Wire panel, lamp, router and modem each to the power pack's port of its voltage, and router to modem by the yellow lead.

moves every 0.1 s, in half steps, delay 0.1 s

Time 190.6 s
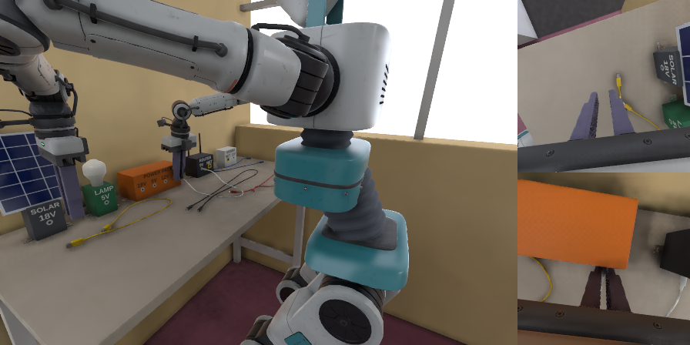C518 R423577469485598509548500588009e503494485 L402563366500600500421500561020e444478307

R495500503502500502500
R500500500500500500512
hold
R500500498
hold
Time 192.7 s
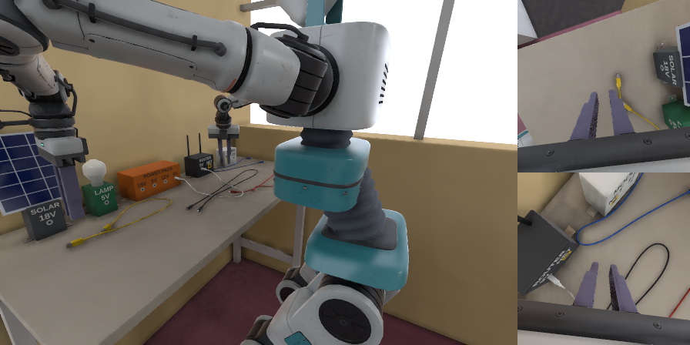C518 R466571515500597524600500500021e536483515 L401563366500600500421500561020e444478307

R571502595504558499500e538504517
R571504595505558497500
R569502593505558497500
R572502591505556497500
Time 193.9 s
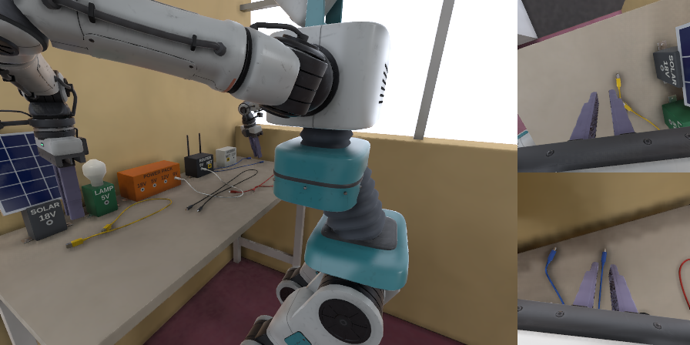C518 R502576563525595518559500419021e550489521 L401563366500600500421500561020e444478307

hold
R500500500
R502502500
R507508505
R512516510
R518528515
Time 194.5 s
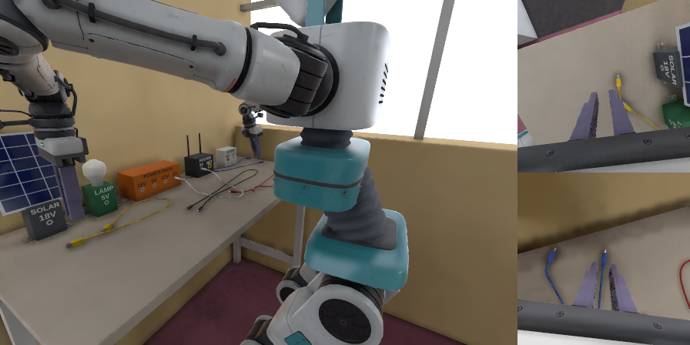C518 R502577563524595518559500419021e551489522 L401563366500600500421500561020e444478307

R520534516
R512532510
R504522503
R500512500
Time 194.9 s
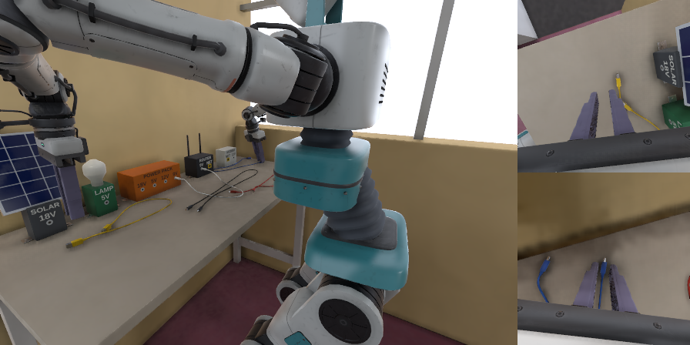C518 R506583566525595518559500419021e552493522 L402563366500600500421500561020e444478307

hold
hold
R500500500500500498479
hold
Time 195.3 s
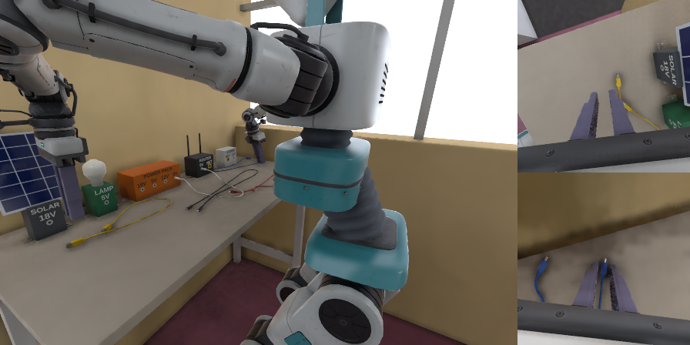C518 R506585566525595518559500419021e551493522 L401563366500600500421500561020e444478307

hold
hold
hold
hold
R498488498
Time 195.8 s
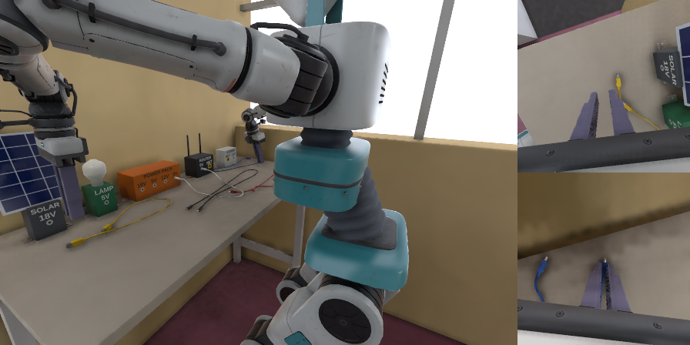C518 R506585566525595518559500419009e551493522 L401563366500600500421500561020e444478307

R497472491500498500500
R494450479500496502500e520466503
R490436464500492500500
R486438439500482498500
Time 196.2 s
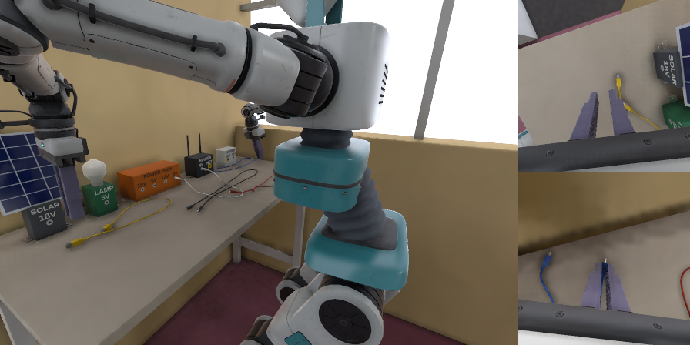C518 R505577563524595519561501421009e553489522 L402563366500600500421500561020e444478307

R480450413498472498500
R477460399498466500500
R474468394498462500500
R474472390498460500500
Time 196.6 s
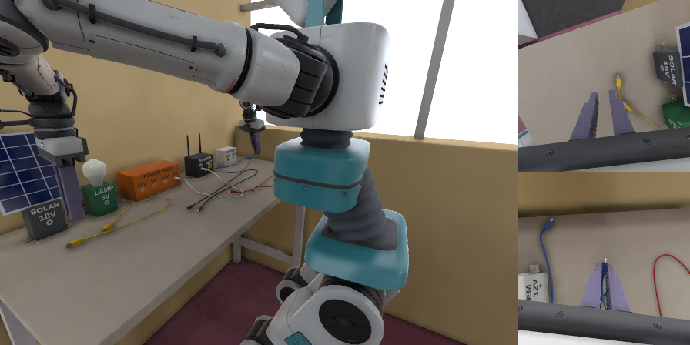C518 R501566544519595525577501437009e559483523 L401563366500600500421500561020e444478307

R475474388498460500500e489476494
R473478388498458500500
R473482388498458498500
R473486388498456498500
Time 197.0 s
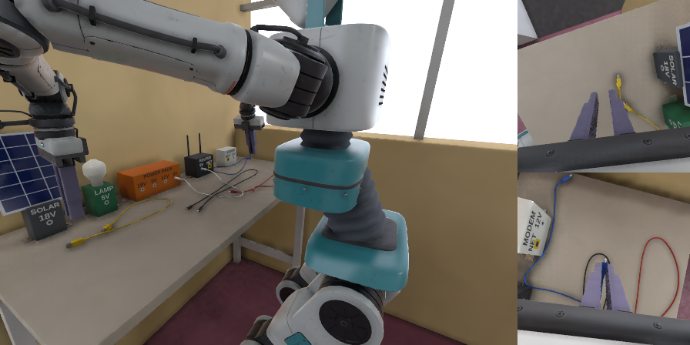C518 R495561519511595530593501464009e558478522 L402563366500600500421500561020e444478307

R472488390498456500500
R473492388498456500500e448482483
R473494388498454500500e441482478
R473496388498452500500e436486473
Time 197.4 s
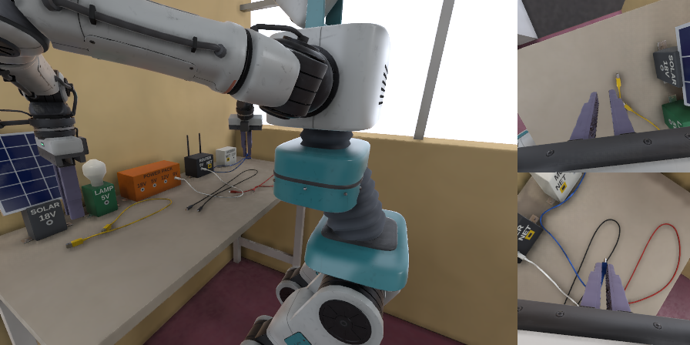C518 R489558495501595532600500497009e547475518 L401563366500600500421500561020e444478307

R473500388496452499500e434490468
R473500388498452500500e430490461
R473500388498452500500e429492455
R473500388498452500500e430494449
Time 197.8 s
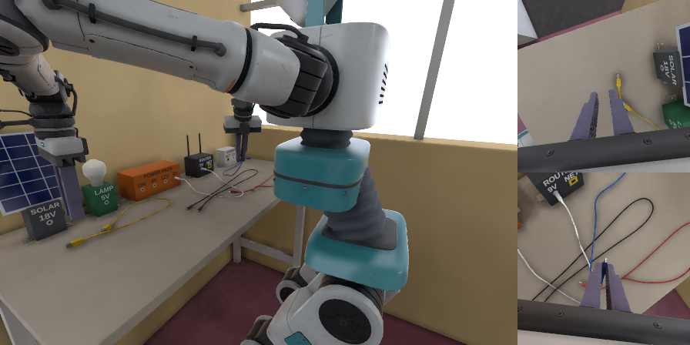C518 R484558470490595530594500533009e532472511 L401563366500600500421500561020e444478307

R473500388498452500500e432498446
R473502386498452502500e434498438
R471502385498452502500
R471500385498452500500
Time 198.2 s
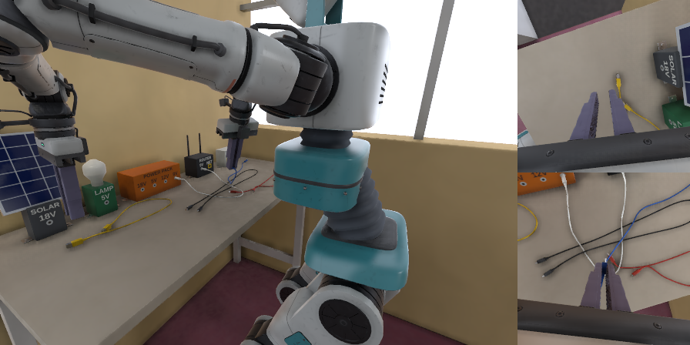C518 R478558445480595524576500565009e517471498 L401563366500600500421500561020e444478307

R473500388498452500500
R475500396498456502500
R479500411498462502500
R485498436498472500500
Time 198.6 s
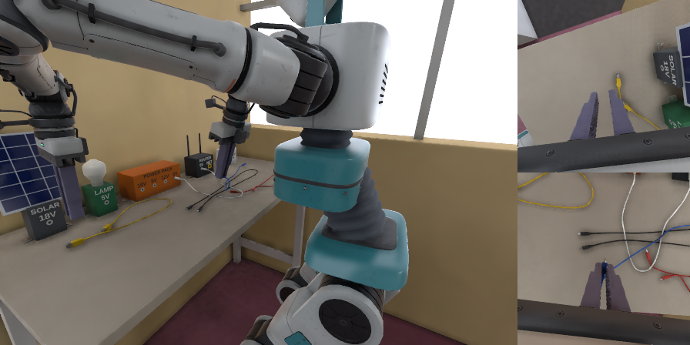C518 R473558422473595516550500587009e505472483 L401563366500600500421500561020e444478307

R490500462500482500500
R495500483
hold
hold
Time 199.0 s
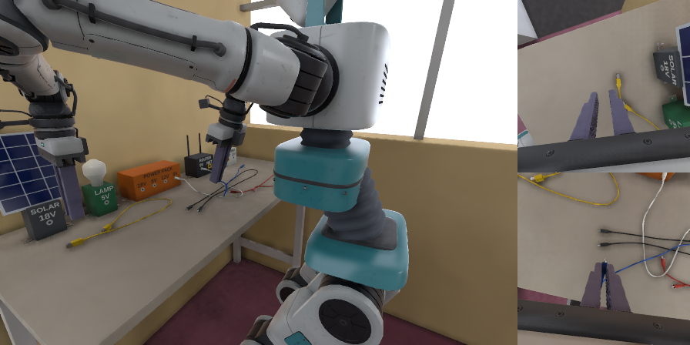C518 R471558414472595513539500592009e501473477 L401563366500600500421500561020e444478307

hold
hold
hold
R492504509
R481508517
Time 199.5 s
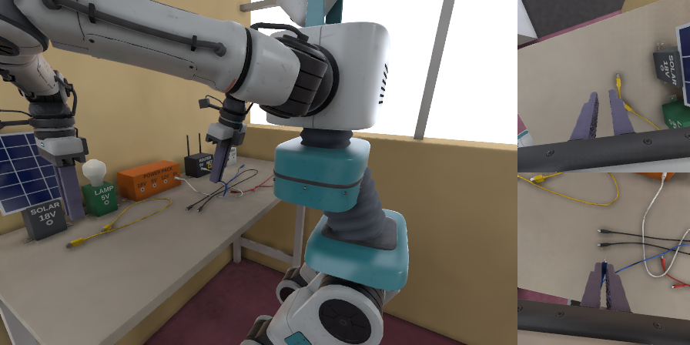C518 R471558414472595512540500592009e502473477 L401563366500600500421500561020e444478307

R464514532500502500500
R449520546500504500500
R433528559500504502500e511516528
R423530568500504502500e511518528
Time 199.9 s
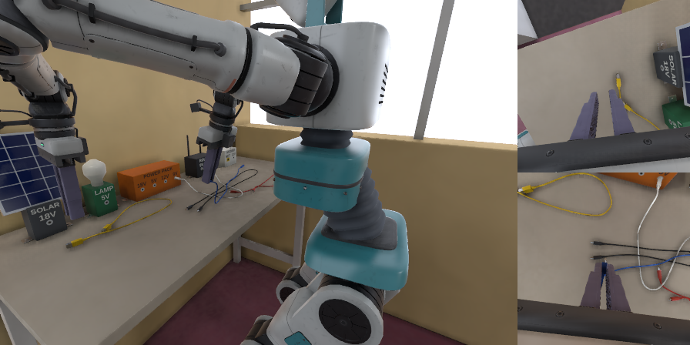C518 R461562422472595513541500591009e503476481 L401563366500600500421500561020e444478307

R420532574500506500500e508524524
R420532574500506500500
R419532571500504502500
R421530570500504502500
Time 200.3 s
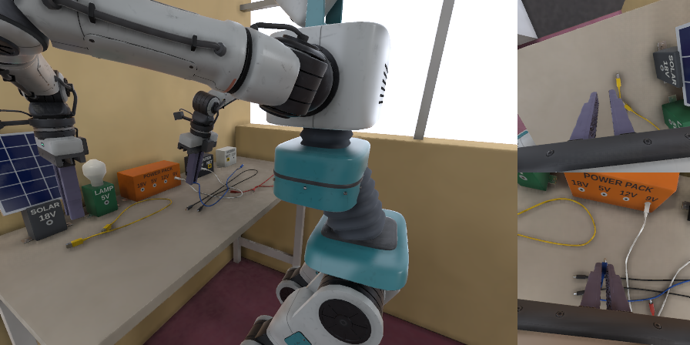C518 R444569438473595514545500589009e504481486 L401563366500600500421500561020e444478307

R428528563500504502500
R440524553502504502500
R457516535
R474508520500502502500
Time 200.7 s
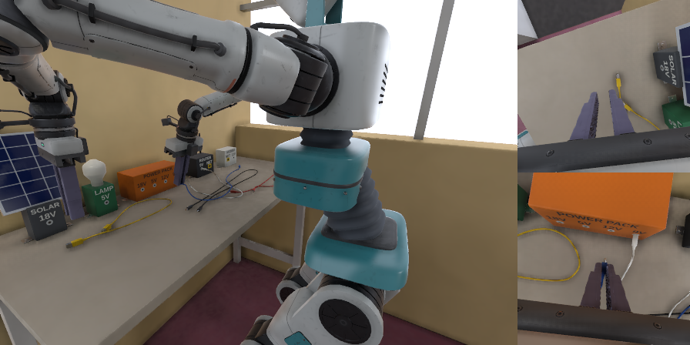C518 R429575451474595515548500588009e504488486 L401563366500600500421500561020e444478307

R488502508
hold
hold
hold
R489502506
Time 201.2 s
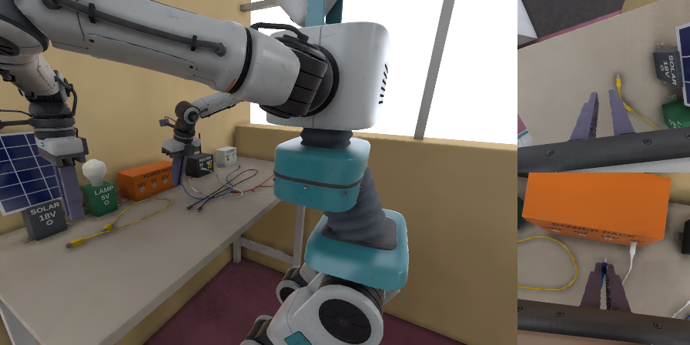C518 R427576453473595514548500588009e503489485 L401563366500600500421500561020e444478307

R478506512
R471506517
R468504519
R473502514502500502500
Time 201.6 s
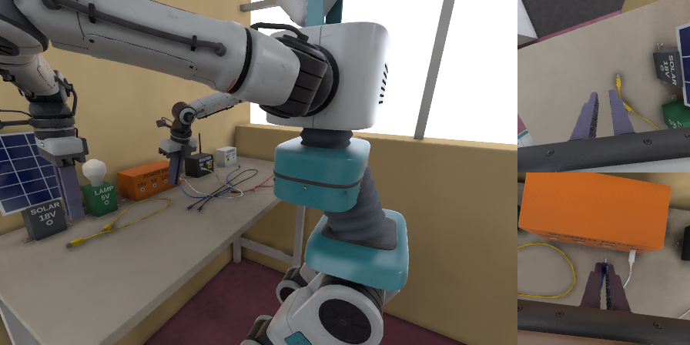C518 R423576455473595515548500587009e502491483 L401563366500600500421500561020e444478307

R482502509
R486500508
R486500508502500502500
R484498509
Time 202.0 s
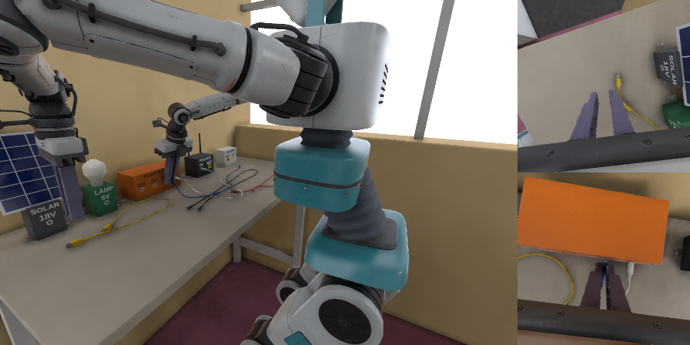C518 R419577458473595515548500587009e501493481 L402563366500600500421500561020e444478307

R482500511503500507500
R486500508
hold
hold
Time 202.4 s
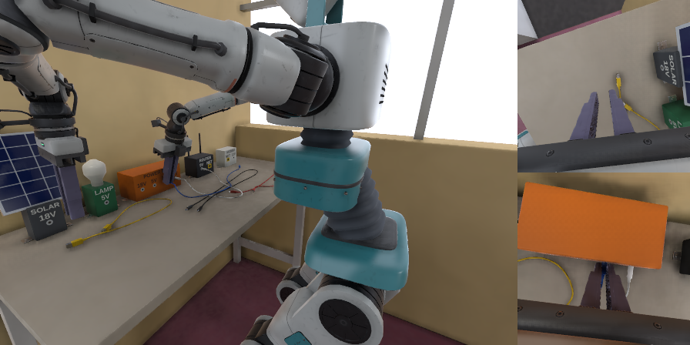C518 R417577458472595516548500588009e501493480 L402563366500600500421500561020e444478307

R496500501500500500500
R500500500498500498512
R502500498
hold
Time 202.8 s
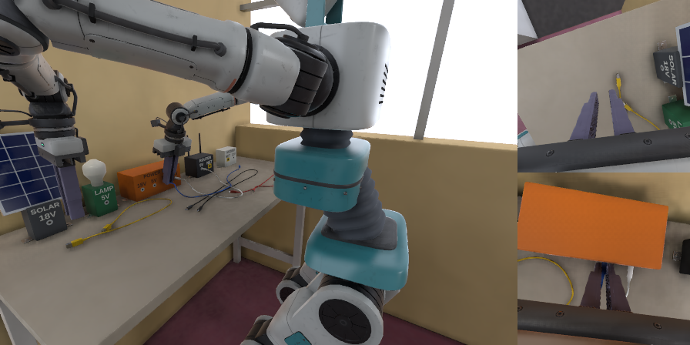C518 R417577458473595515548500587009e500493480 L401563366500600500421500561020e444478307

hold
R500498500
R507492495
R519482493
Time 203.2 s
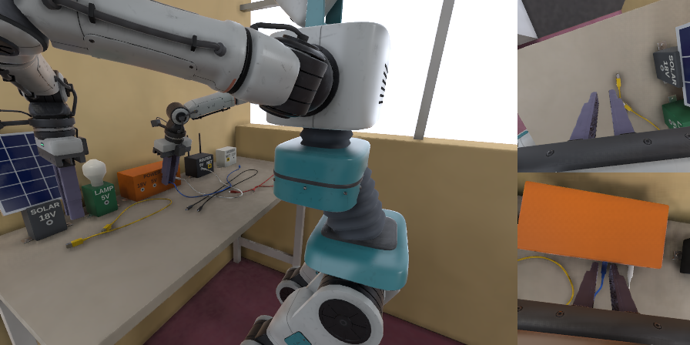C518 R417577458473595515548500588021e501493480 L401563366500600500421500561020e444478307

R539472507498506500500
R558470526498514498500
R567482558499524496500e541468558
R568496589497532495500e548478563
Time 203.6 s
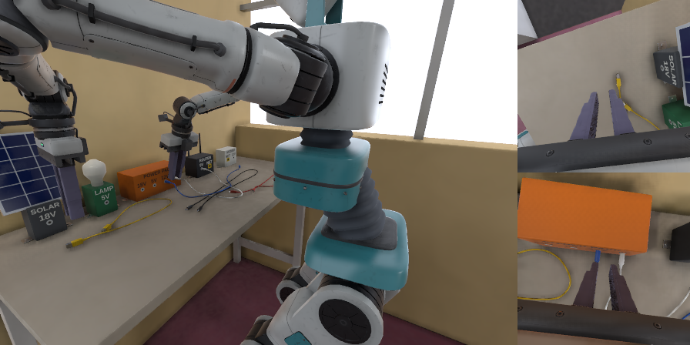C518 R426571460474595516553500585021e505488487 L401563366500600500421500561020e444478307

R569502603495536495500
R569504603495538493500
R568504601497536493500
R568504601497536495500
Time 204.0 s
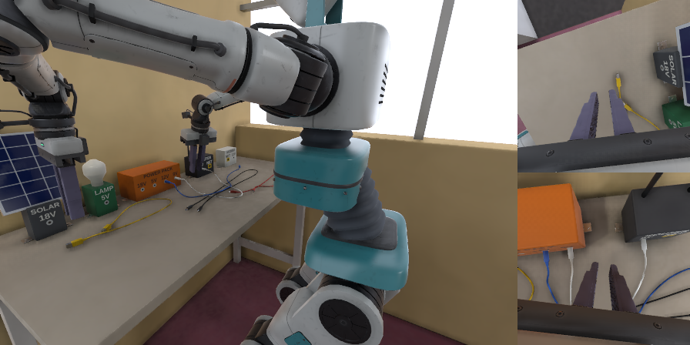C518 R440571481481596519573501569021e516484502 L402563366500600500421500561020e444478307

R567502603496536497500
R567502603496534497500
R568504601497534495500e561494535
R568504601497536495500
